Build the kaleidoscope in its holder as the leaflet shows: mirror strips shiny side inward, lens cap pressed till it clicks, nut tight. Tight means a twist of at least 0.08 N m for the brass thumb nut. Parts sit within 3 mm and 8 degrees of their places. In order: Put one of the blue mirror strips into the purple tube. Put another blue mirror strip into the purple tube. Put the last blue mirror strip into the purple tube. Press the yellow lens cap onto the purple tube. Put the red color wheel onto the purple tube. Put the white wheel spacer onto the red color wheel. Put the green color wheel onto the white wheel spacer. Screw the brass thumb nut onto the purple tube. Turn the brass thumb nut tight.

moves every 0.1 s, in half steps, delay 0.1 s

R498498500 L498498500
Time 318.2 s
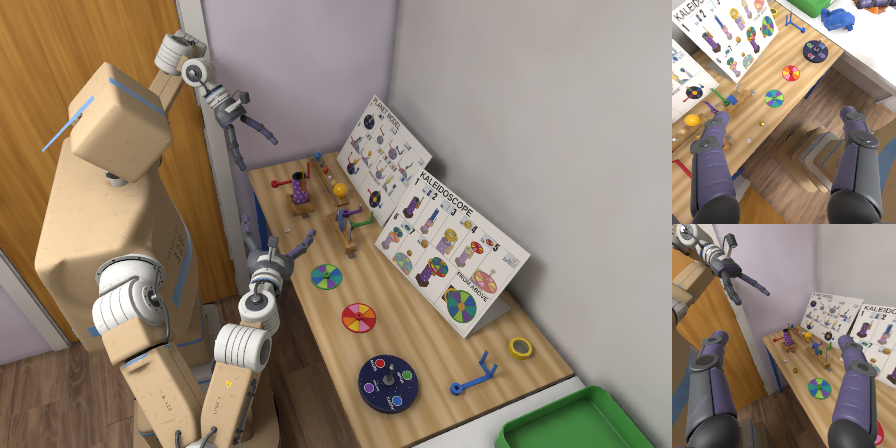C544 R473677426505507600598520494126t500426646i500574647e452706316 L454674491558573464457490410126t500575646i500426647e397641564

B503500501
B511501504
B521503507
B530504510
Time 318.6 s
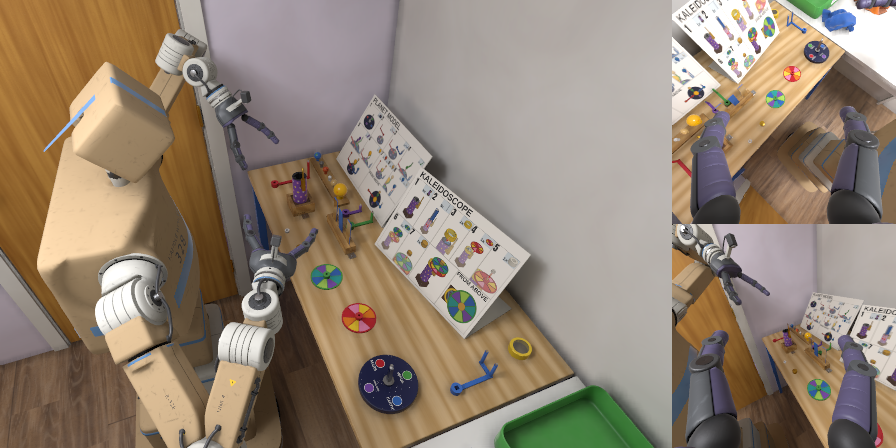C544 R475677428504507600598520495126t500426646i500574647e455706317 L456674493558573464458490410126t500575646i500426647e398641564

B538505513
B543506515
B543506515
R494496499 B542506514
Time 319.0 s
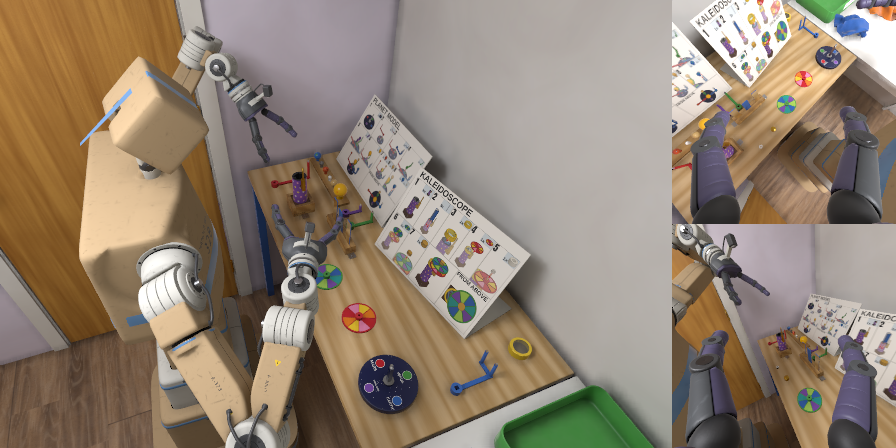C544 R491677438500507600598521498126t500426646i500574647e472706326 L469674502559573467461489408126t500575646i500426647e407641571

L491496497 B538505512
B530504510
B520502507
hold
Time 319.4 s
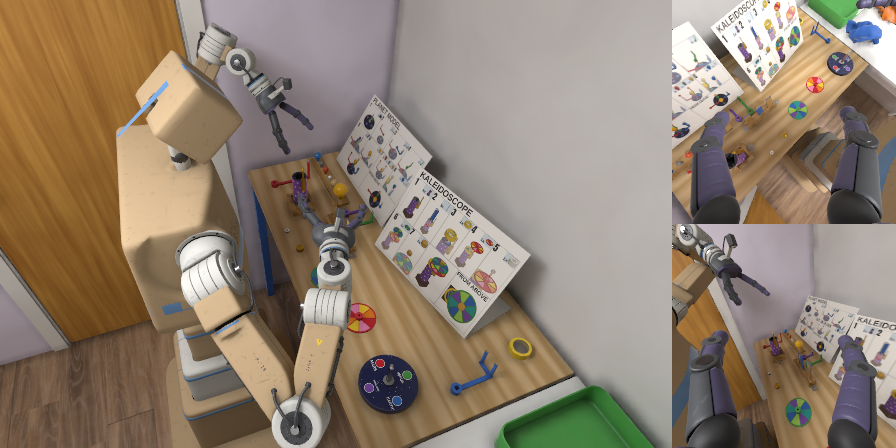C544 R503677447497507600598521501126t500426646i500574647e489706335 L479674511560573468464489407126t500575646i500426647e416641578

hold
hold
hold
hold
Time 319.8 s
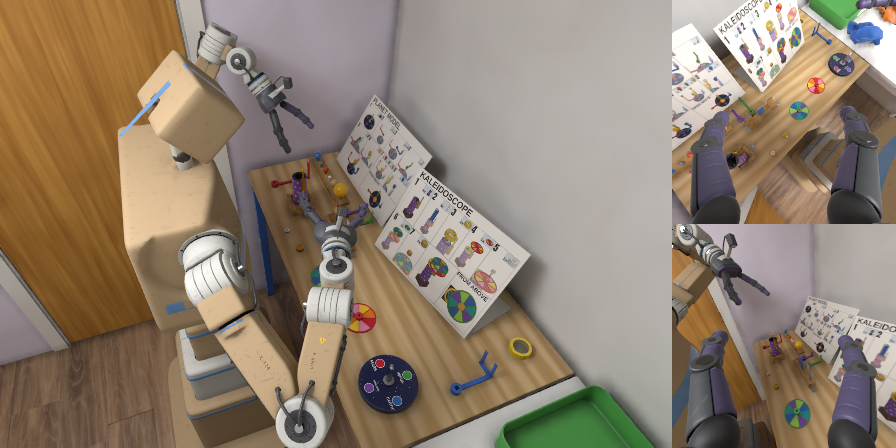C544 R503677447497507600598520502126t500426646i500574647e492706336 L479674511561573469464490407126t500575646i500426647e417641578

hold
hold
hold
hold
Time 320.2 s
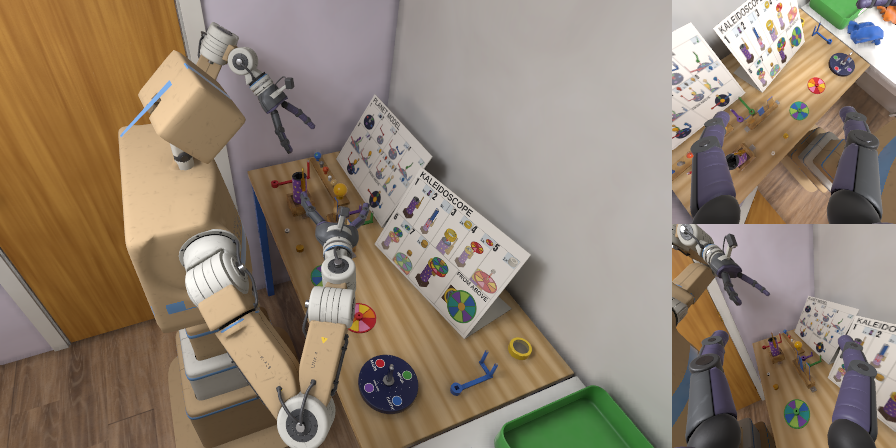C544 R504677448497507600598521502126t500426646i500574647e492706336 L480674511560573469464490407126t500575646i500426647e417641578

hold
hold
L519510494500492502500t500488500i500512500e516486487
L543522490503480506500e533462468
L560542485504456513500t500489500i500511500e559428430
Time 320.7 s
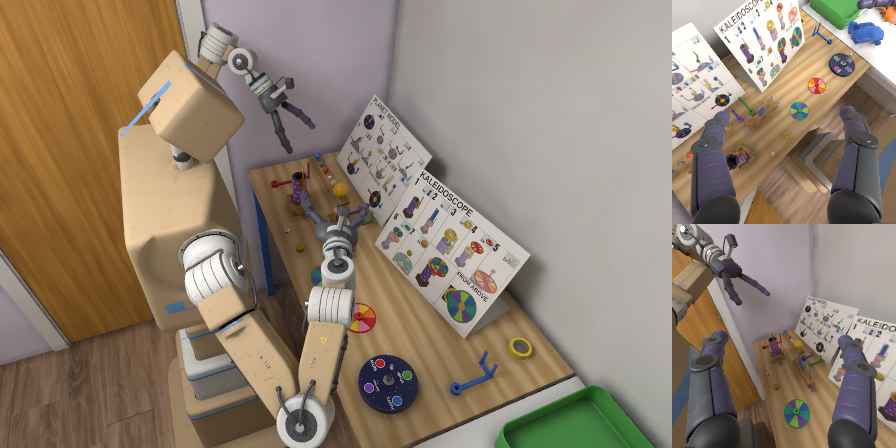C544 R504677448497507600598521502126t500426646i500574647e492706336 L481675511561573470466489407126t500572646i500428647e418640578

L568558482506434521500t500493499i500510499e575404389
L565566480505420526500t500494500i500511500e580404357
L560568485503412526500t500494500i500511500e576420338
L555570490499408527500t500494500i500512500e575454340
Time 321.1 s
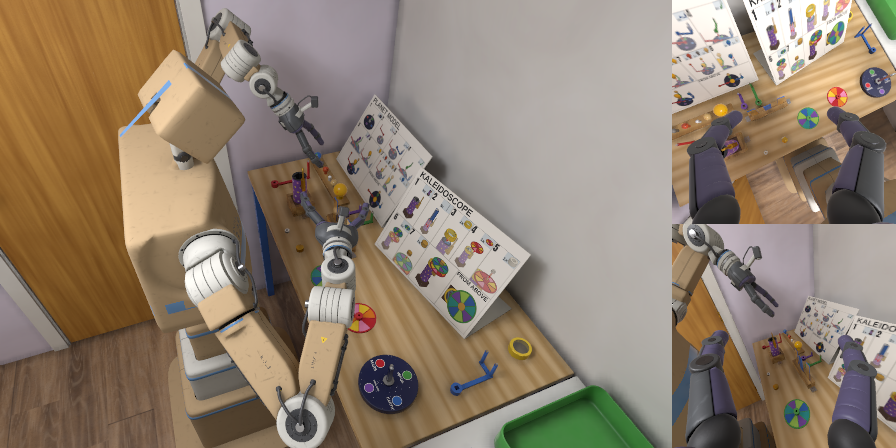C544 R504677448497507600598521502126t500426646i500574647e492706336 L494686508556583496506490401098t500559646i500444647e431623558

L552570493494408525500t500493500i500512500e576494358
L548574495488406524500t500493500i500512500e579524374
L544574494482408522500t500492500i500512500e578550403
L540580495477406518500t500492500i500512500e577572431
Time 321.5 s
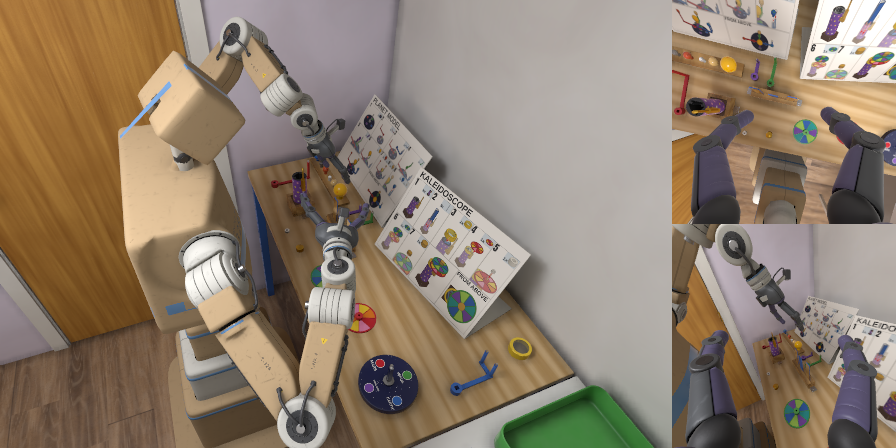C544 R504677447497507600598521502126t500426646i500574647e492706336 L505702506531592522567495426077t500551646i500458647e447620528

L538588497474404515500t500492500i500512500
L532594498472404511500t500492500i500512500
L526602499469404506500t500489500i500512500
L516600501472416501500t500488500i500510500
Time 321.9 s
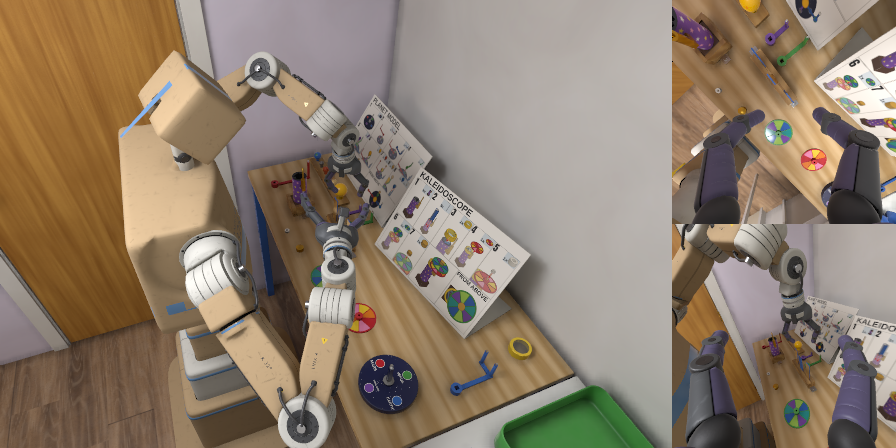C544 R504677447497507600598521502126t500426646i500574647e492706336 L513720505504598517599498485053t500541646i500471647e461637518

L509594503477430498500t500488500i500505500
L502572502485456497500t500488500i500504500
L500548500493478495500t500497500
L498524500497492496500t500492497i500515495
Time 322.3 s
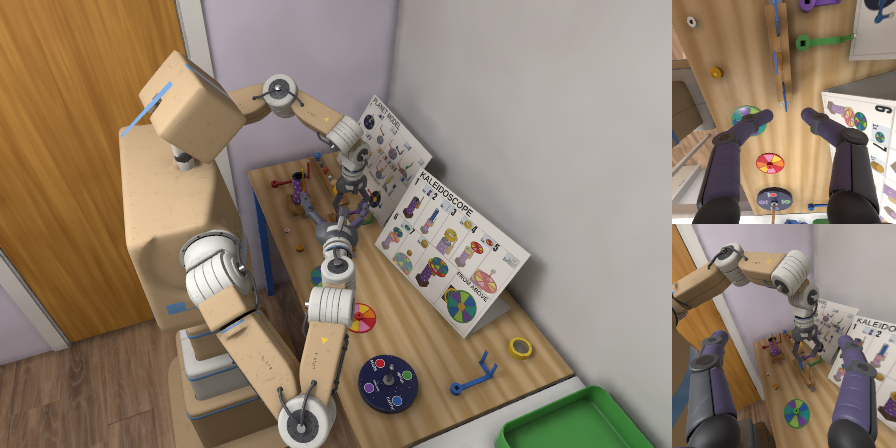C544 R504677448497507600598521502126t500426646i500574647e492706336 L516739505499600501594501534030t500527646i500480647e468653525

Lt500495500i500501500
Lt500491498i500511496
L496496501t500499501i500493502
Lt500500501
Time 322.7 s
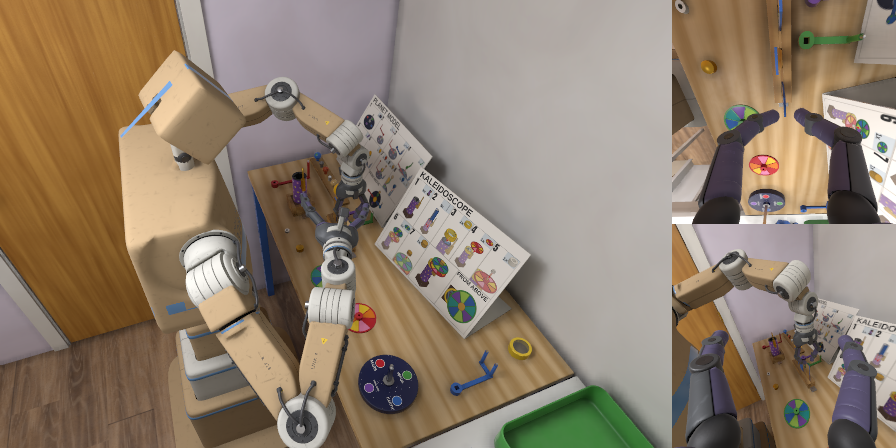C544 R504677447497507600598521502126t500426646i500574647e492706336 L516742505500600500593500537015t500519645i500487645e468655527

hold
L494496501
L492494501
hold
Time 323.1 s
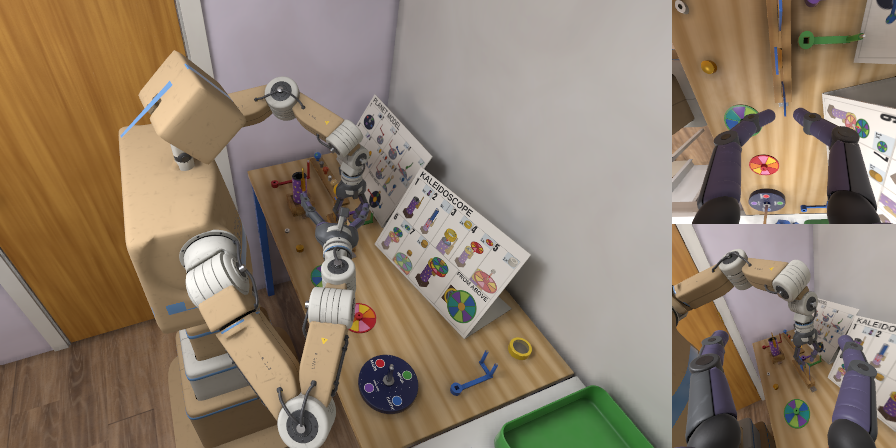C544 R504677447497507600598521502126t500426646i500574647e492706336 L516742505500600500593500537021t500519646i500482646e468655527

hold
hold
L497510505
L497520507
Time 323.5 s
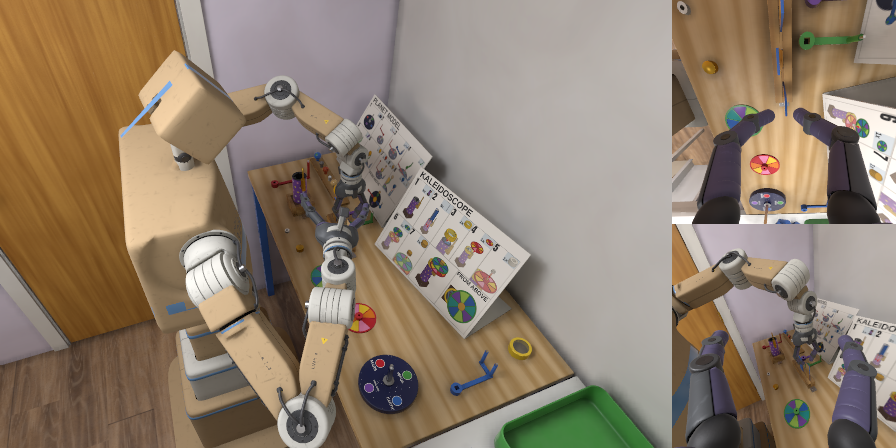C544 R504677447497507600598521502126t500426646i500574647e492706336 L515742505500600500593500537021t500519646i500481646e468655527

L497524507
L498520502500500500500
L498514500
L498506500
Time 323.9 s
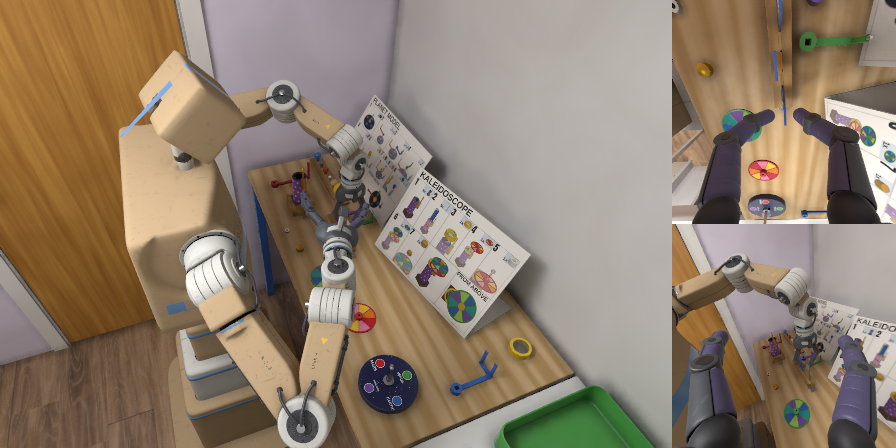C544 R504677447497507600598521502126t500426646i500574647e492706336 L516747505500600500593500537021t500519646i500481646e468658527

hold
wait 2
Lt500495500i500505500
hold
Lt500494500
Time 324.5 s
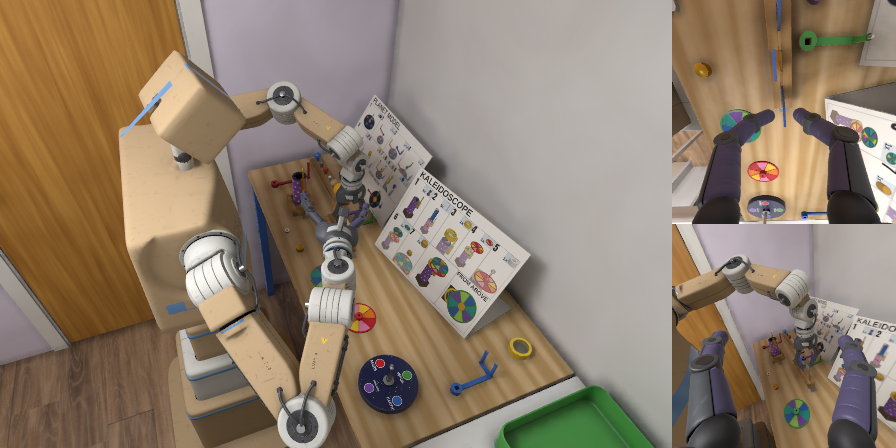C544 R504677447497507600598521502126t500426646i500574647e492706336 L516748505500600500593500537020t500518646i500482647e469659527

Lt500495500i500505500
Lt500495500i500505500
Lt500495500i500505500
Lt500495500i500505500
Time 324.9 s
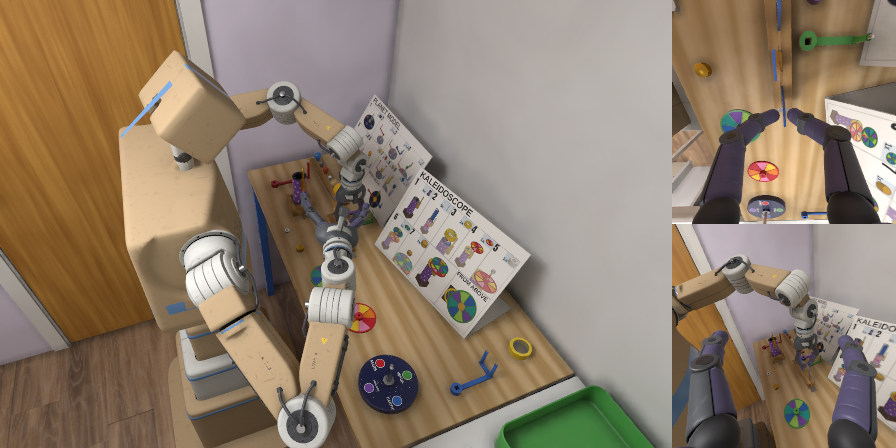C544 R504677447497507600598521502126t500426646i500574647e492706336 L516748505500600500593500537006t500511646i500488647e469659527

Lt500495500i500505500
L496494501t500499499i500501499
L496490501t500495497i500508496
L496480501t500490494i500515492
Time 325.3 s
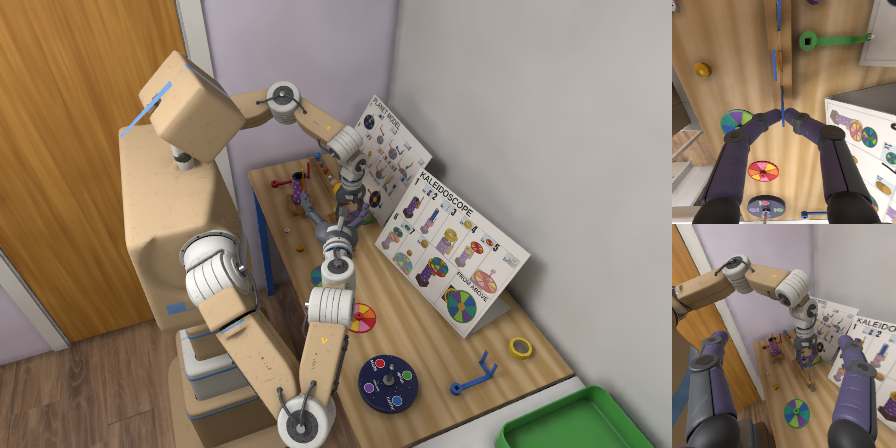C544 R504677447497507600598521502126t500426646i500574647e492706336 L516747505500600500593500537000t500507647i500491647e469658527

L496466503t500487493i500519490
L496456503t500488494i500518491
L494452501
L496458501
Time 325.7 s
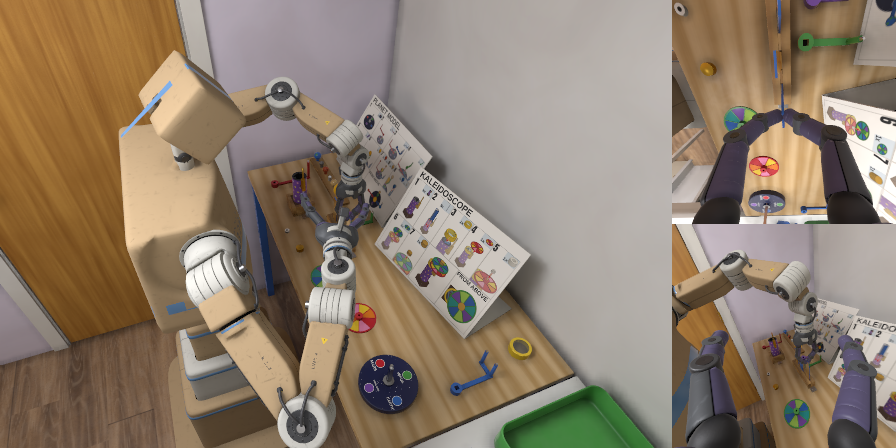C544 R504677447497507600598521502126t500426646i500574647e492706336 L516742506500600500593500537000t500506645i500492646e468655527

L496472501
L496484501
hold
hold
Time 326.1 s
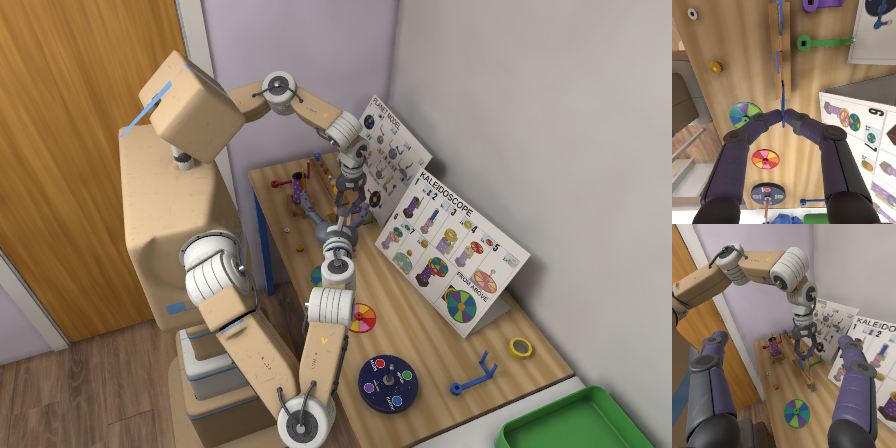C544 R504677447497507600598521502126t500426646i500574647e492706336 L516736505500600500593500537000t500506645i500492646e467651527

hold
L496482503
L494462503e492474491
L491440508e486458492
L484426515e481450497
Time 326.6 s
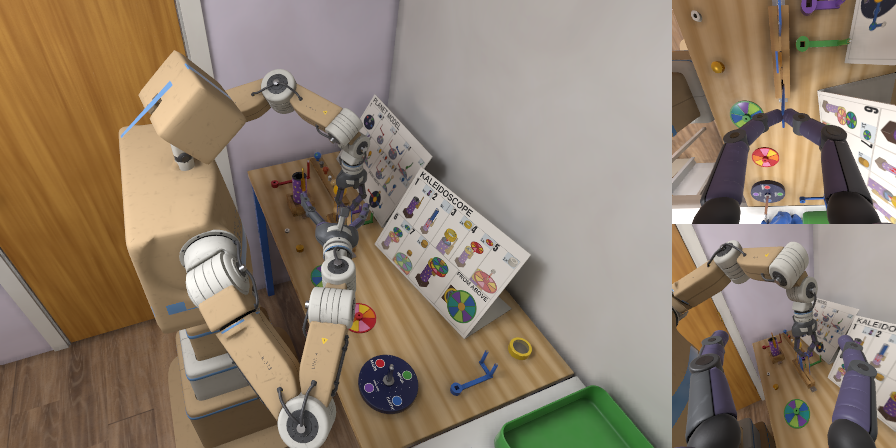C544 R504677447497507600598521502126t500426646i500574647e492706336 L516732506500600500593500537000t500506645i500492646e466649526

L476416527e471440509
L466416537e463436519
L455420553
L444430563e449444546
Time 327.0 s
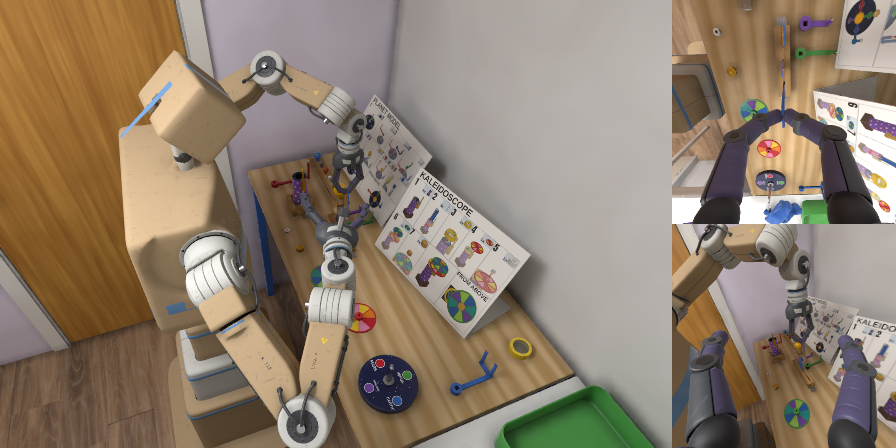C544 R504677447497507600598521502126t500426646i500574647e492706336 L512717510501600500593499537000t500506645i500492646e460636529

L438444572e444450551
L435456577501500504500e441460555
L431470582e444474561
L431482582e442484563
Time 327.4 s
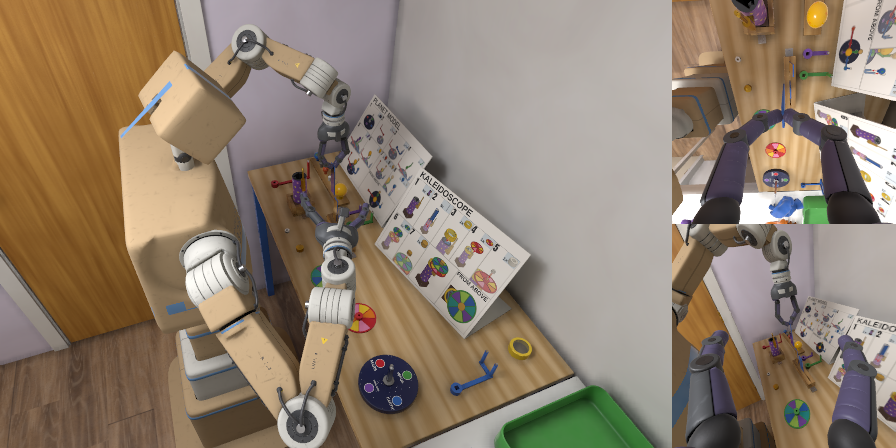C544 R504677447497507600598521502126t500426646i500574647e492706336 L501705524500600500593500537000t500506645i500492646e447626541

L432492583
L432500583
L435510579
L443518567
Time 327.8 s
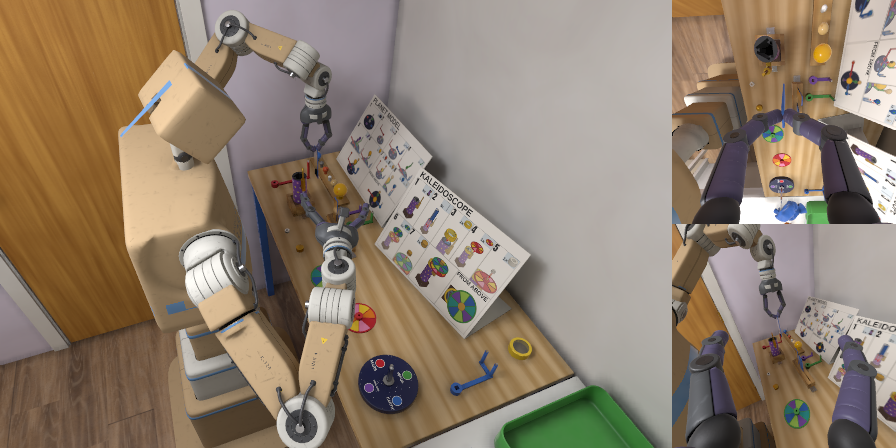C544 R504677447497507600598521502126t500426646i500574647e492706336 L488703541500600500593500537000t500506645i500492646e434624556

L453524553
L464526539
L478526524
L486522515
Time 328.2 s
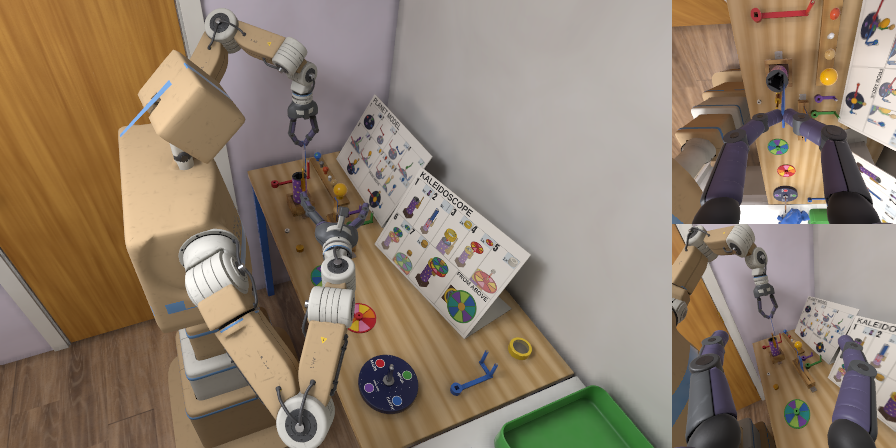C544 R504677448497507600598521502126t500426646i500574647e492706336 L478708554499600500593501537000t500506645i500492646e425628566

L493512505
hold
L498498498
hold
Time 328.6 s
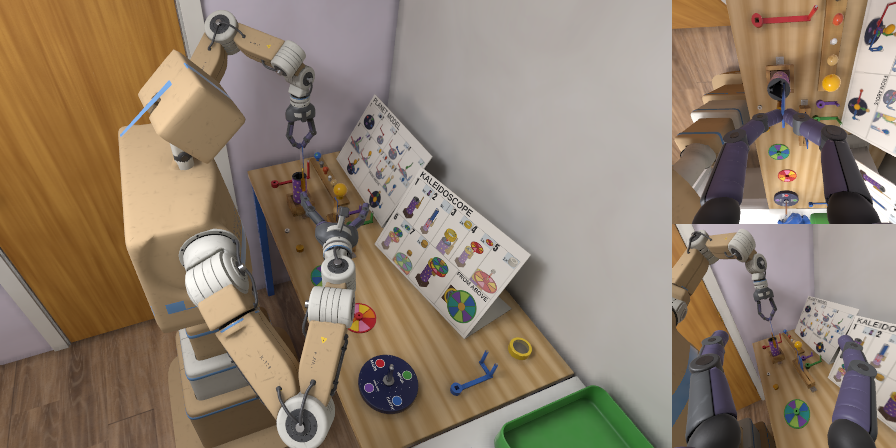C544 R504677448497507600598521502126t500426646i500574647e492706336 L477711555499600500593501537000t500506645i500492646e425629567

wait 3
L500498498
hold
hold
L496498501
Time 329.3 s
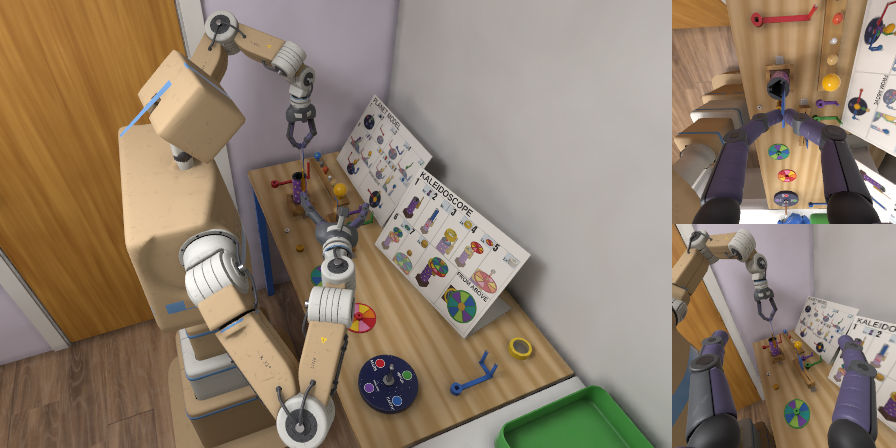C544 R504677448497507600598521502126t500426646i500574647e492706336 L477711555499600500593501537000t500506645i500492646e426629567

hold
L498504500
L500512498498498500500
L500516498
L500512500
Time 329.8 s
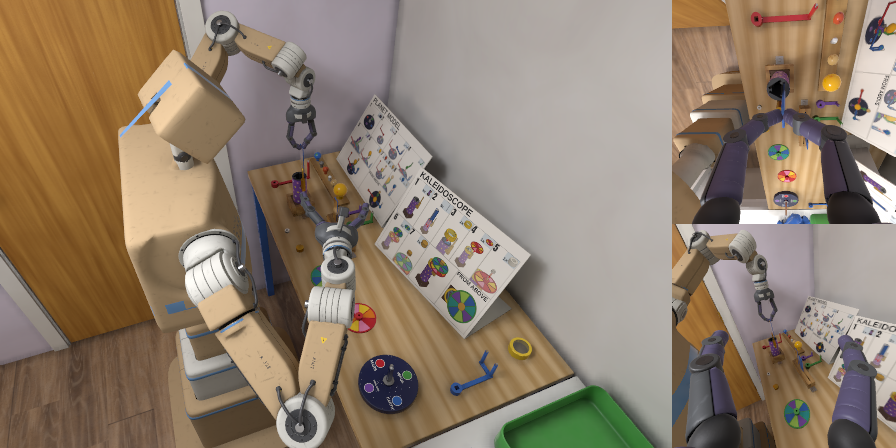C544 R504677448497507600598521502126t500426646i500574647e492706336 L477712555499600500593501538000t500506645i500492646e426629567

L498508500
L498506498
L498506498
L498508500
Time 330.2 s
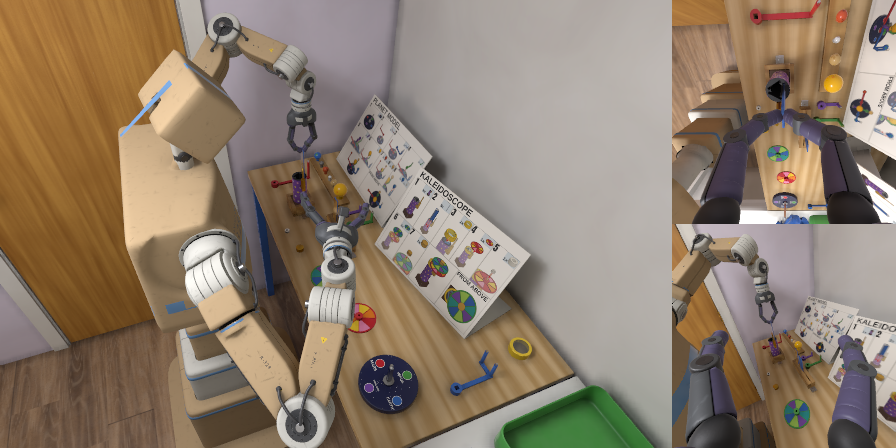C544 R504677448497507600598521502126t500426646i500574647e492706336 L477715555499600500592501538000t500506645i500492646e427631568

L496508501
hold
hold
hold
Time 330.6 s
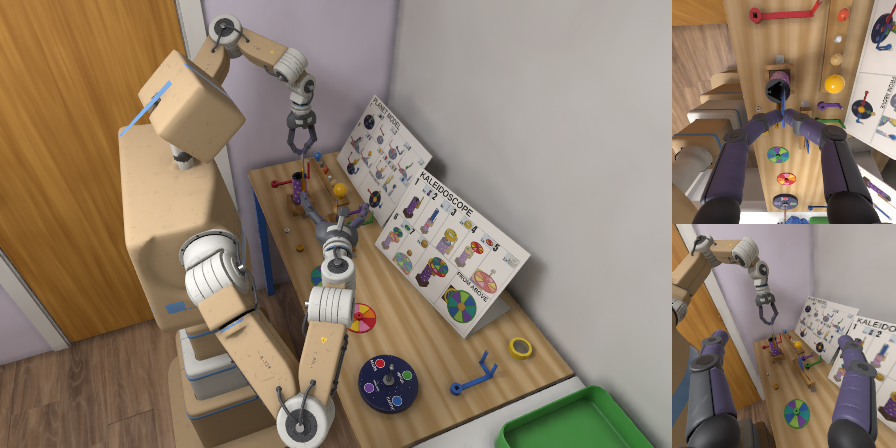C544 R504677448497507600598521502126t500426646i500574647e492706336 L477717555499600500593501538000t500506645i500492646e427632569

L498518500
L498540500e515516503
L498558498e520530509
L498564498500502500500e521544516
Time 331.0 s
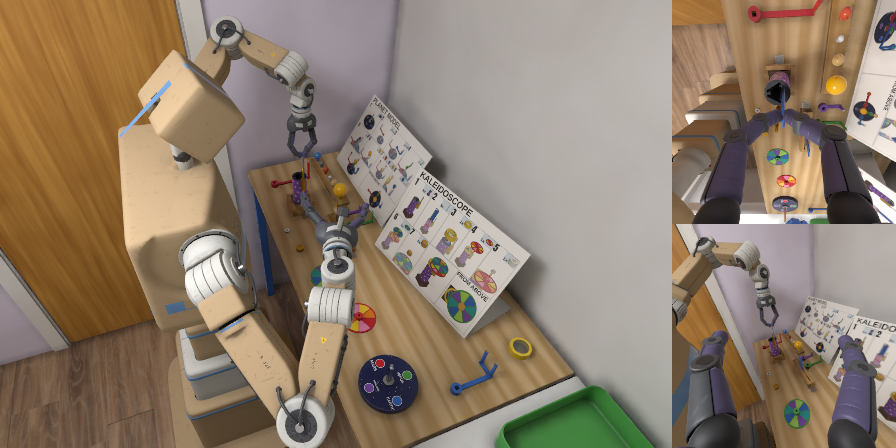C544 R504677448497507600598521502126t500426646i500574647e492706336 L477721555498600500592502538000t500506645i500492646e428633569

L498566498e522550518
L498562500
L496550501
L496536501e508536513
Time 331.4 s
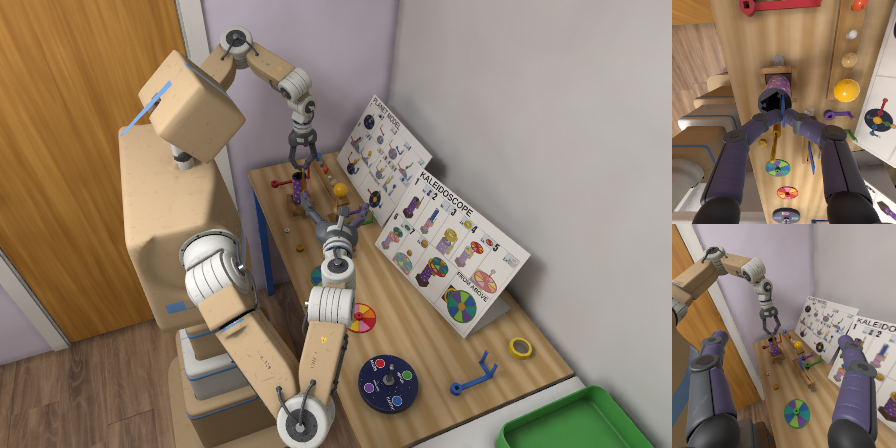C544 R504677448497507600598521502126t500426646i500574647e492706336 L477734554498600499593502537000t500506645i500492646e432642572

L498518498e506528509
hold
hold
hold
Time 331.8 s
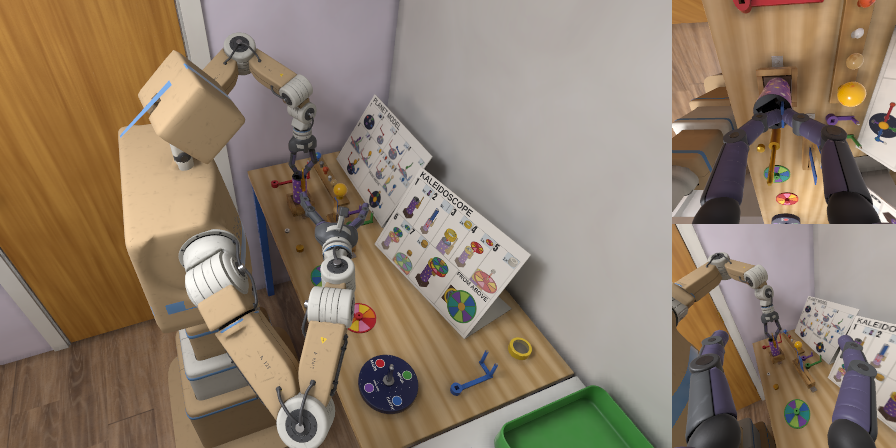C544 R504677448497507600598521502126t500426646i500574647e492706336 L477739555499600500593501537000t500506645i500492646e433646574

Lt500495498i500510496
L496502499t500501500i500501500
L498498498t500502500i500498500
L498492498t500504500i500496500
L498486498t500511501i500491500
L498476498t500512501i500491500
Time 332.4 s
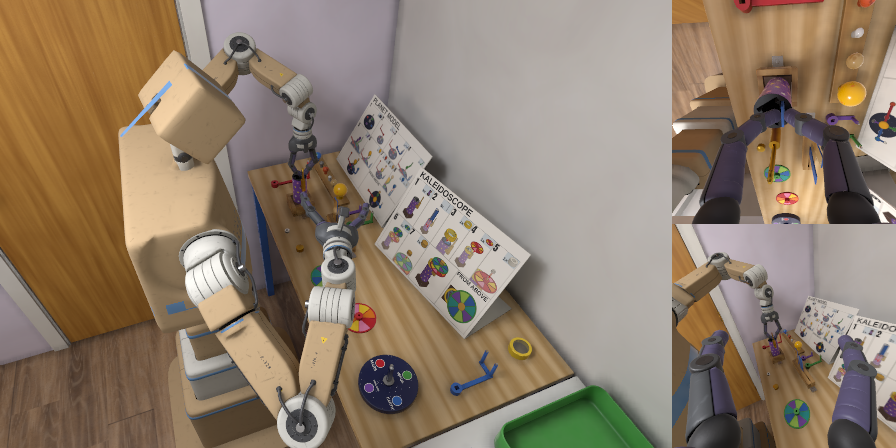C544 R504677448497507600598521502126t500426646i500574647e492706336 L477738554498600500593502537004t500509645i500489646e433646574

L506460499t500508501i500494500
L516448497
L541444489
L561452479
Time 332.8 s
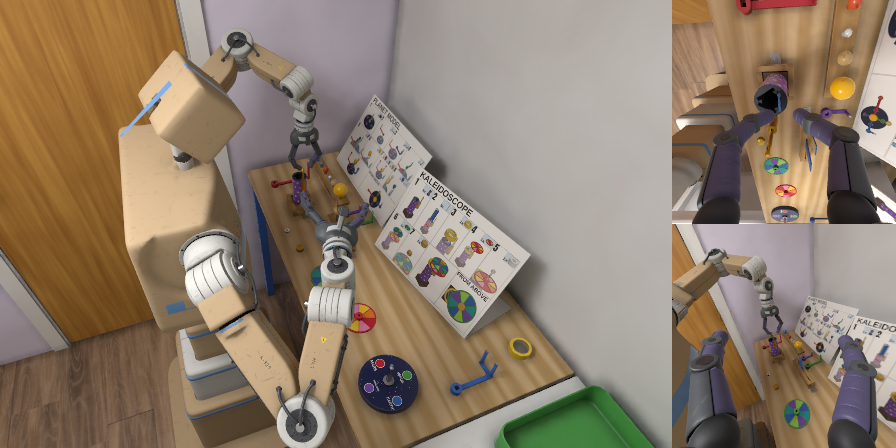C544 R504677448497507600598521502126t500426646i500574647e492706336 L480730554499600500593501537020t500519646i500482646e432643572

L582468461
L591488443500500498500
L586512425
L576530413
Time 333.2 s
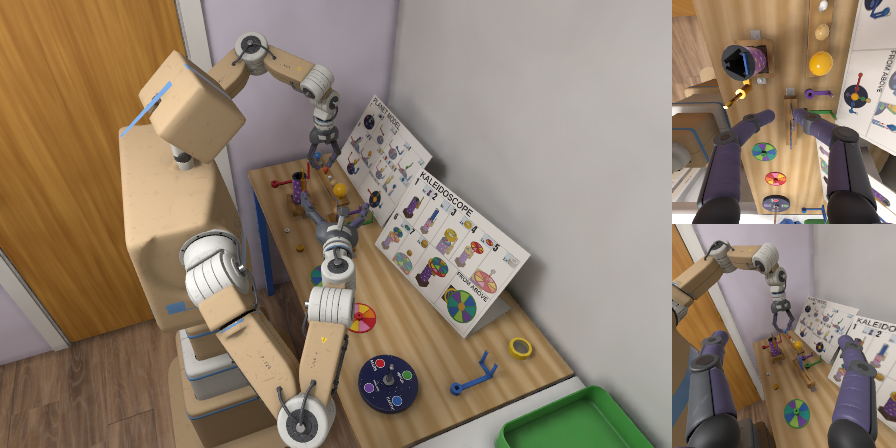C544 R504677448497507600598521502126t500426646i500574647e492706336 L497725545498600499593502537020t500519646i500482646e445640561

L556544406502500498500
L540554407
L522560417
L508556433499500496500
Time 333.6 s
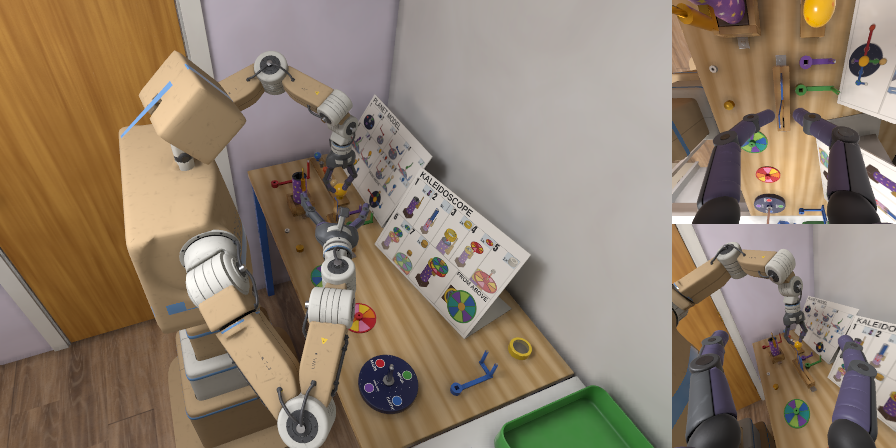C544 R504677447497507600598521502126t500426646i500574647e492706336 L508735526498600500593502537020t500519646i500482646e459647546

L500546457e517524481
L496534476
L494526491
L496522499
